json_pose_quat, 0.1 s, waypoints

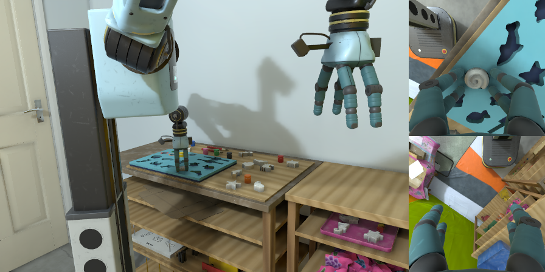R 412 -292 361, 0 0 -100, 0 100 0, 112, tips 19 -66 131, 19 66 131, -19 66 131, -19 -66 131. L 96 447 42, 0 0 -100, -3 100 0, 44, tips 19 30 131, 19 -30 131, -19 -30 131, -19 30 131. Base. Camera 153 -816 452, 3 97 -22, 100 -4 -4
{"right": {"position": [0.412, -0.292, 0.361], "rotation": [0.000, 0.000, 1.000, -0.001], "gripper": 0.112, "thumb": [0.019, -0.066, 0.131], "index": [0.019, 0.066, 0.131], "middle": [-0.019, 0.066, 0.131], "ring": [-0.019, -0.066, 0.131]}, "left": {"position": [0.096, 0.447, 0.042], "rotation": [0.001, -0.015, 1.000, -0.001], "gripper": 0.044, "thumb": [0.019, 0.030, 0.131], "index": [0.019, -0.030, 0.131], "middle": [-0.019, -0.030, 0.131], "ring": [-0.019, 0.030, 0.131]}, "base": [0.000, 0.000, 0.000]}

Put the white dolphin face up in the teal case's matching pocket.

{"right": {"rotation": [-0.001, 0.000, 1.000, 0.000]}, "left": {"position": [0.096, 0.445, 0.042], "gripper": 0.045, "middle": [-0.019, -0.031, 0.130]}}
